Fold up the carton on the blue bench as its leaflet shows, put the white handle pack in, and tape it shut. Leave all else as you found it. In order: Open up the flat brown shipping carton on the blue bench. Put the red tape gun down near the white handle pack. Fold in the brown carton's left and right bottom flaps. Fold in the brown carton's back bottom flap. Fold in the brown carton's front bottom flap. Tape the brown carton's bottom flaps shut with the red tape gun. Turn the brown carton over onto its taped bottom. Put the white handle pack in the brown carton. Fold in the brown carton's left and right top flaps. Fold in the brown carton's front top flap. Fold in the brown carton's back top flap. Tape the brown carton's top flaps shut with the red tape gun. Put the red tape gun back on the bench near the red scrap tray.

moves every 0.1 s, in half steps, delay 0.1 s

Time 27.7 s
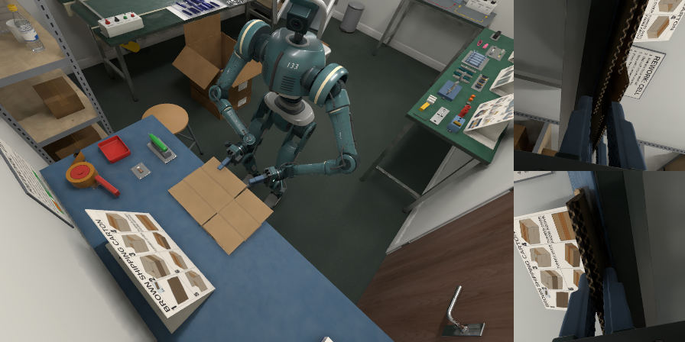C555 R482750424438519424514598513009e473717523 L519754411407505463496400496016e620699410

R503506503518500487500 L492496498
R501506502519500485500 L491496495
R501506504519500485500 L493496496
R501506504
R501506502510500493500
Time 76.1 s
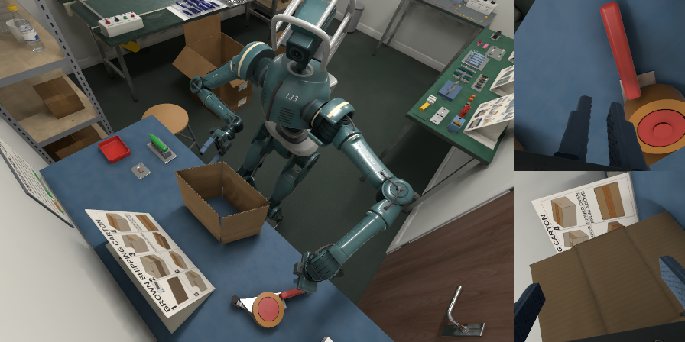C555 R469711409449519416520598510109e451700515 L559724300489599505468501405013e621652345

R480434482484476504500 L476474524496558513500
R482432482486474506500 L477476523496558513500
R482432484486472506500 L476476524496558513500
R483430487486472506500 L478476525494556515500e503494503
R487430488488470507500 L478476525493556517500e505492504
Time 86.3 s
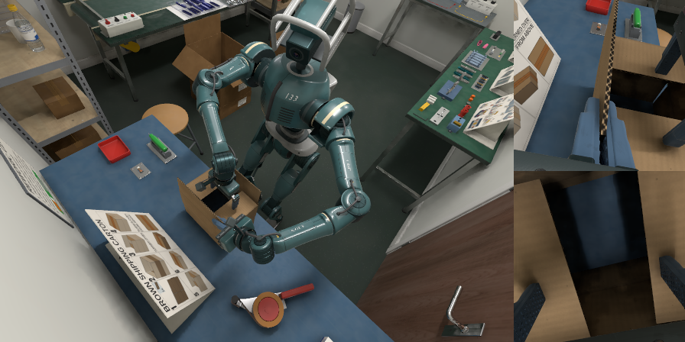C555 R492710366500600500428500570109e472640437 L487697338435550557569507572003e590659338

Re502500499 L513504512474502526500
L513506512474502526500
L511508512472502525500
L511508513472502525500
L511510512472502525500
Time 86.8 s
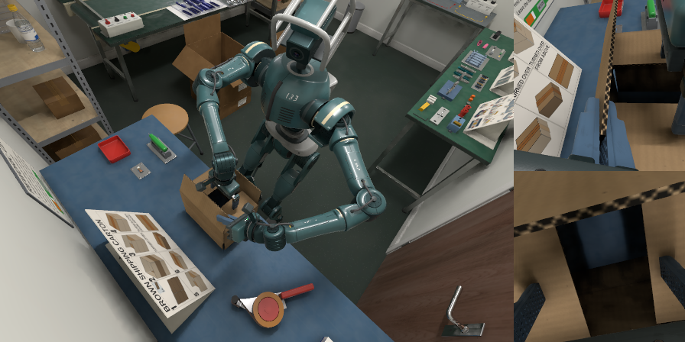C555 R493710366500600500428500570109e472639437 L490698341423546545563541566003e602659339

L511510512471500527500
L511512512471500527500
L510512509474502526500
L510514509474502526500
L510514509472502525500
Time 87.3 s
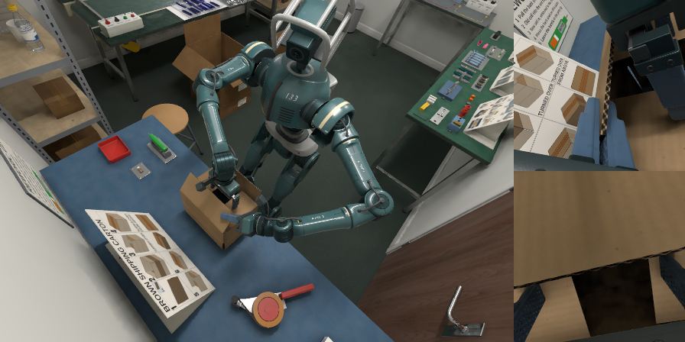C555 R493710366500600500428500570109e472639437 L493700344413536534549569552003e611664342

L508516509472502525500
L509516507472502525500
R498500499 L507516506474502524500
R498482499 L505512504484502514500
R498460499499498502500
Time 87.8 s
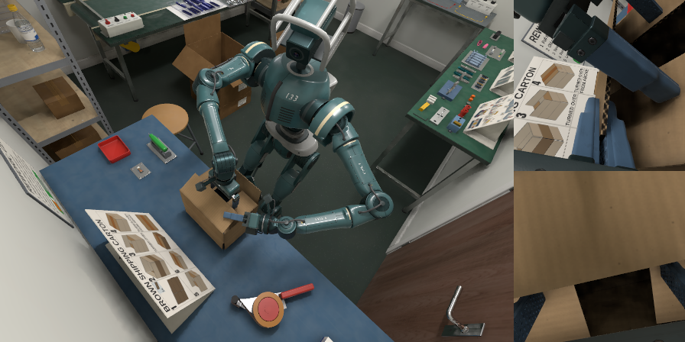C555 R493709366500600500428500570109e472639437 L494703346406523527531589533003e617671345

R498448499496490505500
R499442498493482509500 L502504501500500500500
R499442498490476512500
R501444498487470515500
R507446498487466517500
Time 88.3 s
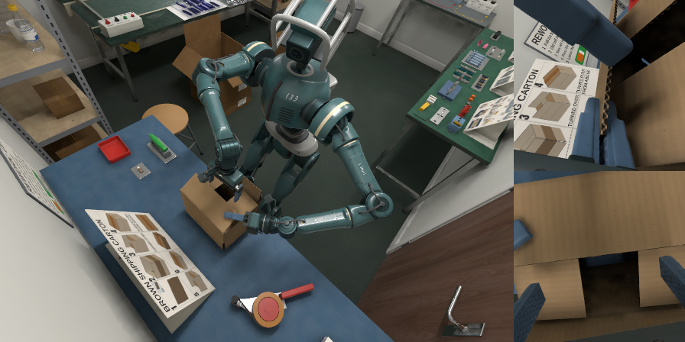C555 R492695366493600494419498559109e472631439 L495703346406522527530590532003e617672346

R515448498489466518500
R523452500489468516500
R530458504487468515500
R538466507487468515500
R544474506487466517500
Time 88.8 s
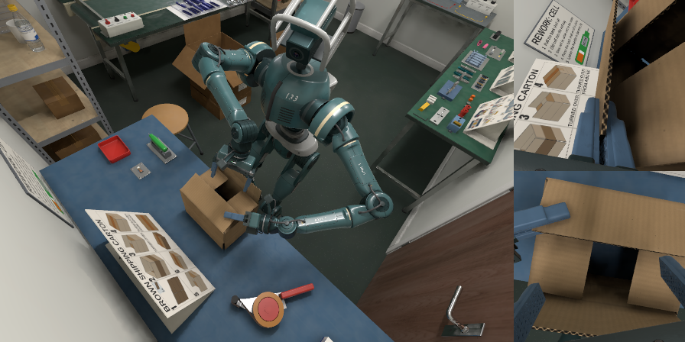C555 R498682367482596478406490532109e473620444 L495703346406522527530590532003e617672346

R548486505487466517500
R546502507487468515500
R532524503487468515500
R517542499489468516500
R507552498493478510500
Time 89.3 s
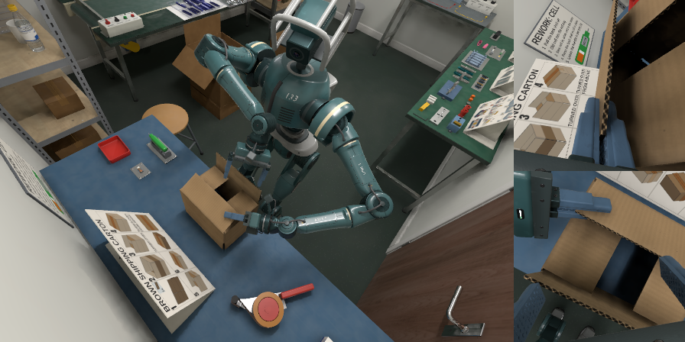C555 R508683368477589461403477504109e475615446 L495703346406522527530590532003e617672346

R501550498
R491548495
R481544486507500504500
R477508473498500506500
R477496479493498504500
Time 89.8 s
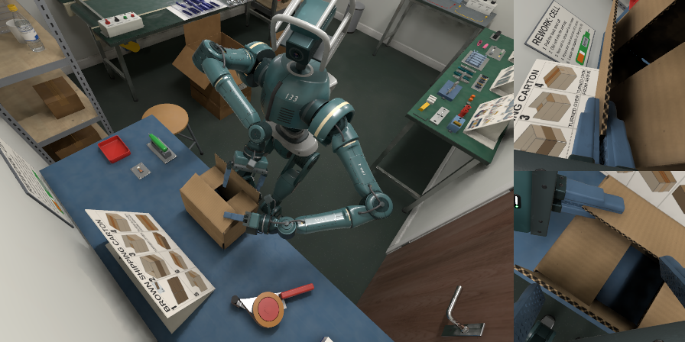C555 R507691365479588457403475497110e474618445 L494703346406521527530590532003e617672346

R476498476487498502500
R472504473481498501500e489498509
R470510473479498500500
R472514475477498500500
R474518476477498500500
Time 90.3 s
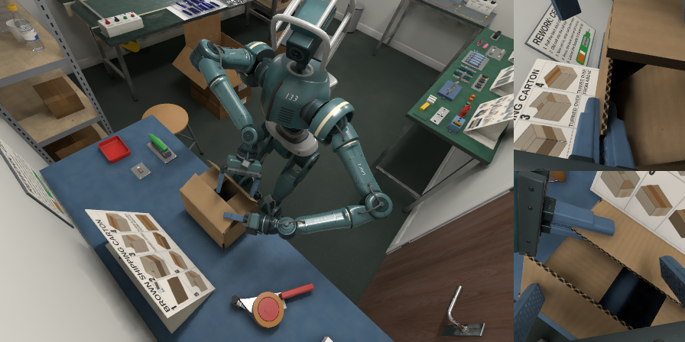C555 R502693360481581444403475496110e471619446 L494703346406521527530590532003e617673346

R477520479477500502500
R478522481477500502500
R482524484477498502500
R483526487479498502500
R486528490481500501500
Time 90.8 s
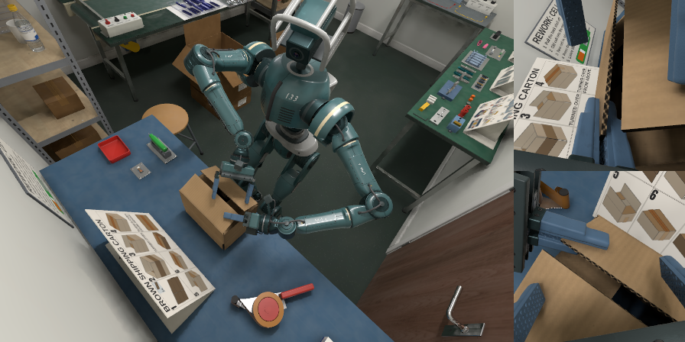C555 R499698356485568428403475496110e466625447 L494704346406522526530590532003e617672346

R489528495487500501500
R492526498493502502500
R494520498
hold
hold
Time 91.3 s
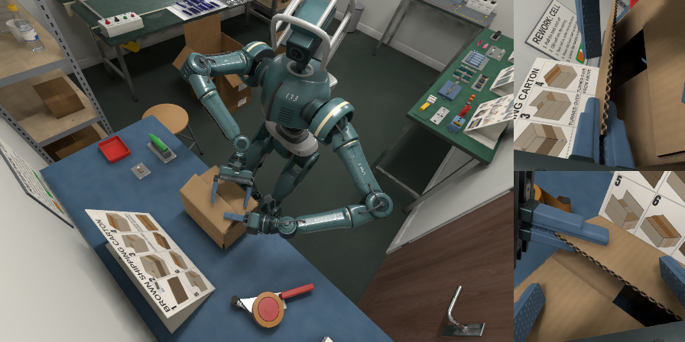C555 R498703356487562423403476497109e461632448 L495704346406522526530590532003e617672346

L501500498500500500500
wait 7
L500500500500500500515
L501500498500500500509
L500502500
hold
hold
